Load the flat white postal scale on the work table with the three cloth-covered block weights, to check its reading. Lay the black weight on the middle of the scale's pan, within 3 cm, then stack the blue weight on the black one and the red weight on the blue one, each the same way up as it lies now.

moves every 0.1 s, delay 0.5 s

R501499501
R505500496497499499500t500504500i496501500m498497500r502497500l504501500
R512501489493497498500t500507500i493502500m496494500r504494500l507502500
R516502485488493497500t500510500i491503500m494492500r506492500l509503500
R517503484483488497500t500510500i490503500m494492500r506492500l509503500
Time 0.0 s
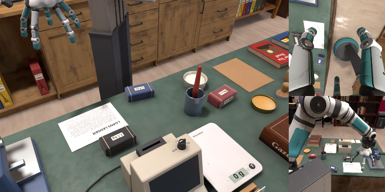C540 R421588432500600500523500597158t500410647i585472647m553573647r447573647l415472647e465471507

R515504487481485499500t500509500i490503500m494492500r506492500l510503500
R513504489480483502500t500506500i490504500m494491500r506491500l510504500
R511504491481482504500t500505500i490504500m494491500r506491500l510504500
R510503492483483505500t500505500i491503500m494492500r506492500l509503500
R509504492485484505500t500507500i496501500m498497500r502497500l504501500
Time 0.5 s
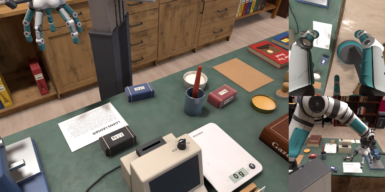C540 R426589426505599487516512598146t500419647i577475647m548565647r452565647l423475647e466470508

R509504491486484505500t500507500i497501500m498498500r502498500l503501500
R509504491486484506500t500502500i492503500m495493500r505494500l508502500
R510505492487483507500t500497500i499500500m500500499r501500500l501500500
R509504492487482507500t500499500m500500499r500500499
R510504491486482508500t500503500m502502500r498502500l498499500
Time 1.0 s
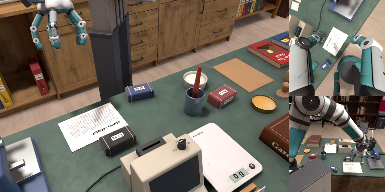C540 R433591420510590457484544589119t500430647i563480647m539553647r461553647l437480647e467468512

R510504490485482509500
R510505490486481511500
R511506489486480514500
R512506488487480516500
R512506488489480518500
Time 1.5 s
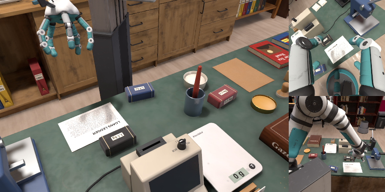C540 R437593414517578440453560565113t500432647i560480647m537551646r463551647l440480647e465469510

R512506488491479519500
R513506488492479520500
R513505487492479520500
R512506488493479520500
R512506488493480519500
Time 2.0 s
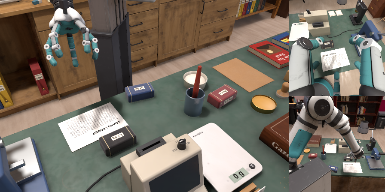C540 R443597408523567429422556527112t500436647i561480647m538551647r462552647l440480647e462473505

R512506488493480519500
R512506489493479519500
R511506489492479519500
R511506489492480519500
R512506488492480519500
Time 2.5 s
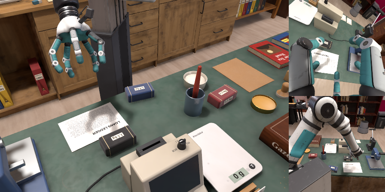C540 R450600401527565429404523484112t500436647i561480647m538551647r462552647l440480647e462477499

R512507488492479519500
R512506488493479520500
R512507489495479520500
R512506488497479520500
R512507488500480520500
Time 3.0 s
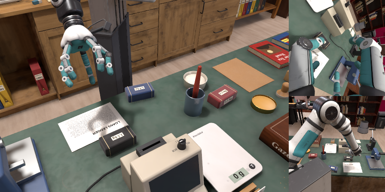C540 R456604394531565431416485448112t500436647i561480647m538551647r462552647l440480647e462481493

R512508487502480521500
R512509487502479520500
R512510487503479520500
R512511488504479519500
R512514488504478517500
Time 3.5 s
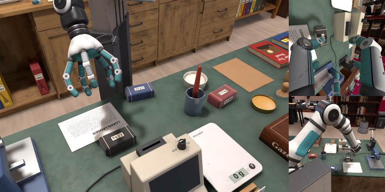C540 R462609387533570437455453424112t500436647i561480647m538551647r462552647l440480647e464485487

R511517489506477516500
R509521491508477516500
R507522493508480514500
R505523496508484511500
R502522498507490509500
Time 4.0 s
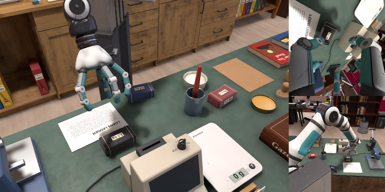C540 R469615380527584453508450414112t500436647i561480647m538551647r462552647l440480647e470490481

R501520499505497506500
R501513500503500503500
hold
hold
hold
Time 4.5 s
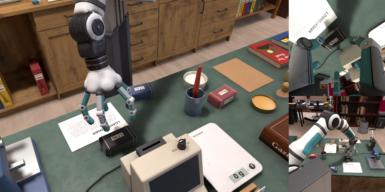C540 R472628376518595474550469419112t500436647i561480647m538551647r462552647l440480647e474502471

hold
R501499501
R501498502
hold
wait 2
Rt500513500i510497500m497497500r503496500l490497500
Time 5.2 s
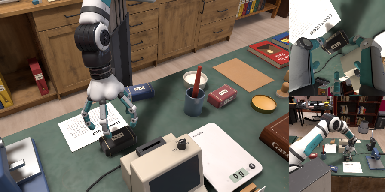C540 R472633376514597478552474418112t500436647i561480647m538551647r462552647l440480647e476507468

hold
Ri509497500l490497500
Ri508498500l492498500
Rl493498500
hold
hold
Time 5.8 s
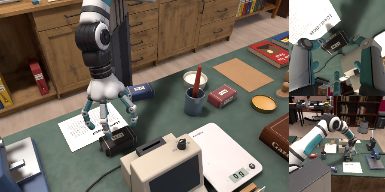C540 R472632376514597478552474418110t500438647i562479647m538551647r463551647l438479647e476507468

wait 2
R501506501
R502514500500501500500
R503520500
R504522499500502500500
R503524500
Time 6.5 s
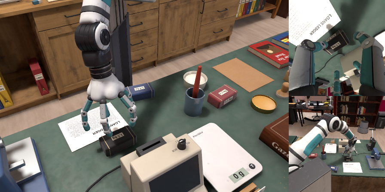C540 R472632376514597478552474418098t500449647i575476647m535549647r465548647l424475647e476507468

R502523501
R501521501
R500518501
R500514501
R500509501
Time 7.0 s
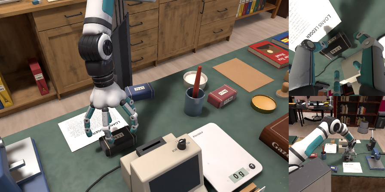C540 R473641376513597478550475417098t500449647i575476647m535549647r465548647l424475647e476512465

R500505501
hold
hold
hold
Rt500503500i499500500m498497500r502498500l501501500
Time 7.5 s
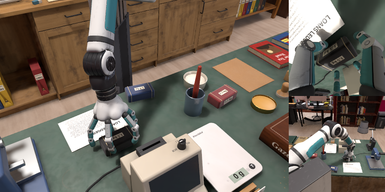C540 R474652376513597478550474417098t500449647i575476647m535549647r465548647l424475647e476520462

Rt500507500i495501500m496494500r504495500l505502500
Rt500510500i492502500m494492500r506492500l508503500
Rt500511500i491503500m494491500r507491500l509503500
Rt500511500i491503500m493491500r507490500l509503500
Rt500511500i491503500m493490500r507490500l509503500
Rt500503500i491503500m493490500r505493500l510503500
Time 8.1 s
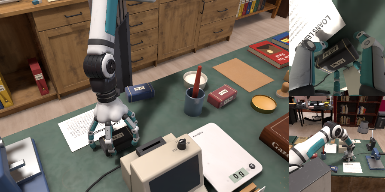C540 R474653376513597478550474417095t500450647i575476647m534547647r466547647l425476647e476521462

Rt500501498i490503499m501500499r500500499l510503499
Rt500509497i496501500m496493498r505493498l504501500
Rt500519493i482506498m488482492r513481492l518506498
Rt500527489i468510495m480471486r520471486l532510495
Rt500529487i462512492m479468483r521468483l537511492
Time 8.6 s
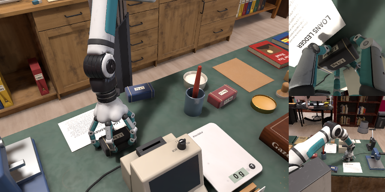C540 R474653376513597478550474417070t500463648i562480647m527537647r473537648l438480647e476521462

hold
Rm482469484r517469484
Rm483469485
hold
Ri463510493m484469485r516468485
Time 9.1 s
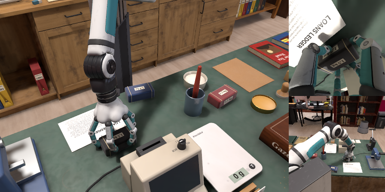C540 R474653376513597479550475417065t500464647i560481647m523536646r477536647l440482647e476521462

hold
hold
R500497501m485468485r515468485l536510493
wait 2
R500491501m486468485r514467485
R500483501
R501472501498500499500
R501462501t500530486i463512492m487469485r513469485l536511492
R503452504500500500500i463511492m483473485r517473485l536511492
R506446506500500501500
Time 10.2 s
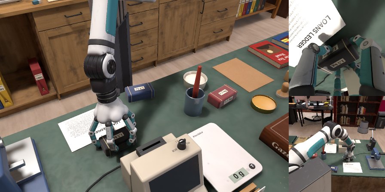C540 R474653376513597479550475417064t500464647i560481647m523535646r478536646l440481647e476521462

R513446509
R521450513
R532457513500500499500
R541466512
R548476509
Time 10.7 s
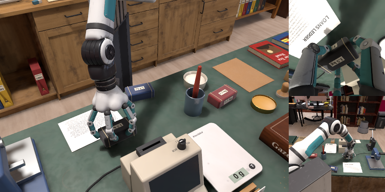C540 R475640377514597478550474417060t500462648i560481647m521532646r479532646l440482647e477511466

R551482505m486472485r514472485
R553487501
R553491497
R553494494
R552497492
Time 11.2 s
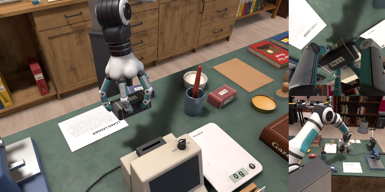C540 R488618383514596478550474417060t500462648i560482647m520533646r481533646l440482647e484493476

R550500488500500500500
R548503484
R544510480
R538517479m487472485r513471485l537510492
R527525480499499499500
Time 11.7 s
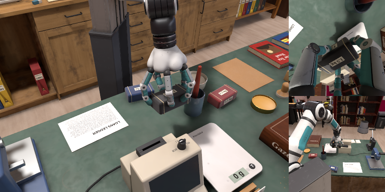C540 R518614383513597478550474417060t500462648i560482647m520532645r481533645l440482647e498492478

R516529484
R507529491
R503525495
R500517499
R499510501m488471486r512471486l536511492
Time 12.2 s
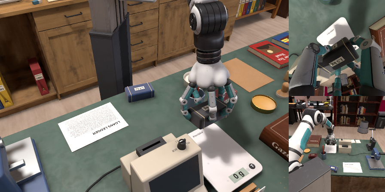C540 R544621373513597479550475417060t500462648i560482647m520532645r481532645l440482647e510507470

R498502501499501500500
hold
hold
hold
hold
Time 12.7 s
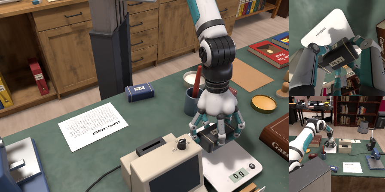C540 R549639368514597478550475417059t500462648i560482647m520532645r480532645l440482647e514524465

hold
hold
R498494502
Ri463510492m489471486r511471486
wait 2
R500496501501499501500
R500499500503499501500
R501501500505500502500
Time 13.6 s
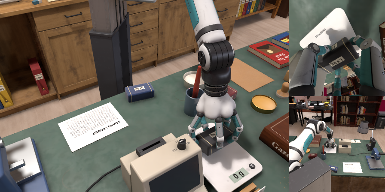C540 R549641368513597478550474417060t500462648i560481647m520532645r480532645l440482647e514525464

R501500499506500503500
R501501499505499503500
R500502499504499502500
R500503501503500501500t500531485m490470486r510470486
R499502501
R499500502
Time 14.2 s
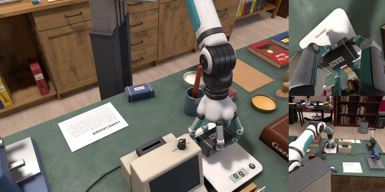C540 R549643367511598482551479416060t500462648i560481647m520532645r480532645l440482647e515530463

R499498501499500501500
hold
hold
hold
Rt500511495i491503500m499491497r501491497l509503500
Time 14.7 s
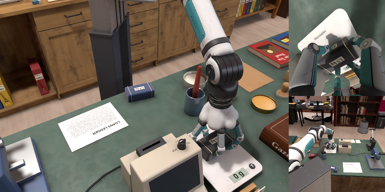C540 R550647367508599489552487416060t500462648i560481647m520532645r480532646l440482647e515542462

Rt500485500i513496499m507509502r493509502l487496499
Rt500485499i514496498m508510502r492510502l486496498
Rt500484499i514496498m508512502r492512502l486496498
R499507504t500490499i509497499m507509500r493509500l491497499
Rt500499499i504498500m507507499r493507499l497498500
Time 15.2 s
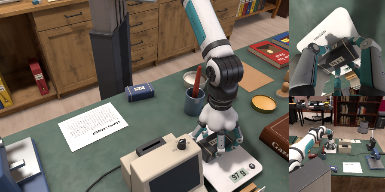C540 R550648367507599489552487416060t500462648i560481647m520532645r480532646l440482647e516543462

Rt500503500i502499501m506505499r494505499l498498501
Rt500505500i500499501
Rr498501500
hold
hold
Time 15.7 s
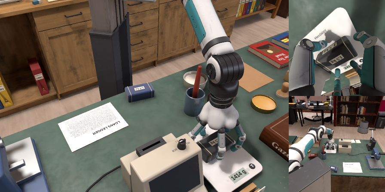C540 R550647367507599488552486416090t500445647i575477646m529543647r472544648l426477646e516543462

R499487503500500499500
R499474505500499498500
R499461509499497495500
R499455514499495491500
R498450518497494487500
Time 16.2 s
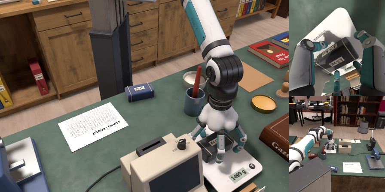C540 R550648367507599489552487416097t500449646i576475647m534548646r466548647l424475646e516543462

R497451521495493484500
R497451523494492481500
R496452524494492479500
R496453525494492478500
R495453525494492478500
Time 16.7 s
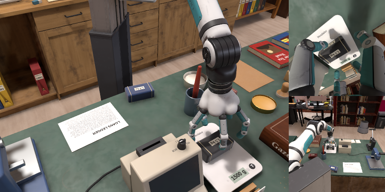C540 R550634370515598488554482418097t500449646i576475647m534548646r465548647l424475646e513524464

R493452527494492479500
R492450529494493481500
R490449531496495486500
R486449532497497492500
R480452533497499496500
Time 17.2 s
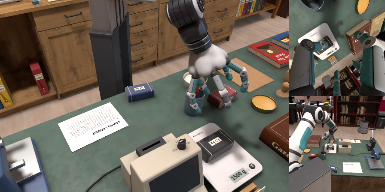C540 R549607382550585482553454429097t500449646i576475647m534548646r465548647l424475646e502496475

R472458534497501498500
R462471534497503500500
R454486532497505502500
R452506529500506503500
R454524526503507503500
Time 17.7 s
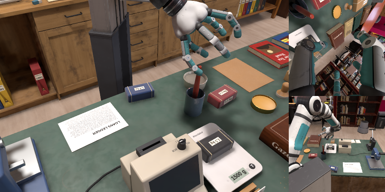C540 R544580398573565481544434439097t500449646i576475647m534548646r465548647l424475646e492478491

R460538522506509506500
R466544520508510509500
R473546519510510513500
R477547518513511516500
R481547517514511518500
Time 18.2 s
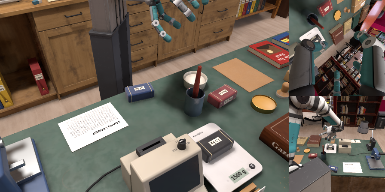C540 R523569414571565472540431440097t500449646i576475647m534548646r465548647l424475646e485465512

R483547516513511519500
R485547515512510519500
R486548515511509519500
R487550514510508517500
R488550514509507515500
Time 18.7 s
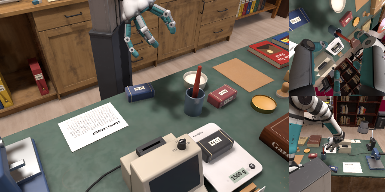C540 R504593425552581472538449423097t500449646i576475647m534548646r465548647l424475646e482466510

R490546512507505511500
R493539510504503508500
R495529507502501505500
R497519505501501503500
R499510503
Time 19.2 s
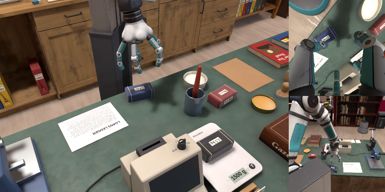C540 R494620433517597485535479409097t500449646i576475647m534548646r465548647l424475646e485473497

R500504502
R500501501
hold
hold
hold
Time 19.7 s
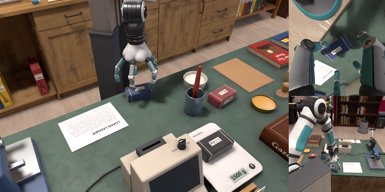C540 R490639438503600492532491406097t500449646i576475647m534548646r465548647l424475646e488484484

hold
R500500501
R501500501
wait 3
R500506500
R500513499
